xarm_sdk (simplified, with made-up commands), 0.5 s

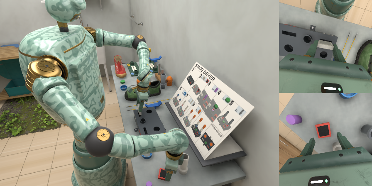R 506 -304 48, -10 3 -99, 16 99 1, 74. L 348 52 122, -19 -6 -98, -31 95 0, 49. Base. Camera 443 -743 772, -9 82 -57, 100 8 -5
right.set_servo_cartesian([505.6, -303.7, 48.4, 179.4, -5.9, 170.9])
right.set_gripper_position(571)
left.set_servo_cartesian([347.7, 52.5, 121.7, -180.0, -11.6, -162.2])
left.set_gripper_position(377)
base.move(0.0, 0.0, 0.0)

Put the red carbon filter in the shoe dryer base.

right.set_servo_cartesian([508.9, -304.2, 45.2, 179.5, -6.0, 168.0])
left.set_gripper_position(301)
